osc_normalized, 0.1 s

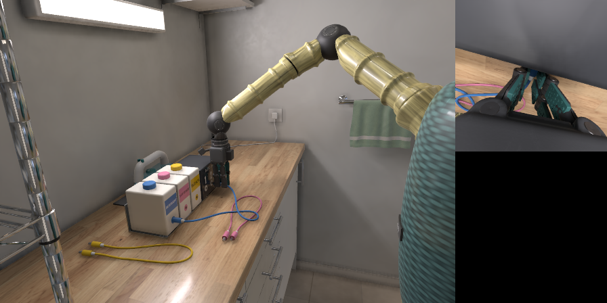R 766 -358 57, 0 0 -100, 7 -100 0, 14. Base. Camera 276 607 502, 41 -86 -29, -91 -42 -5

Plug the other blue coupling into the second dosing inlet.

[0.000, 0.000, 0.000, 0.000, 0.000, 0.000, 1.00, 0.000, 0.000, 0.000]
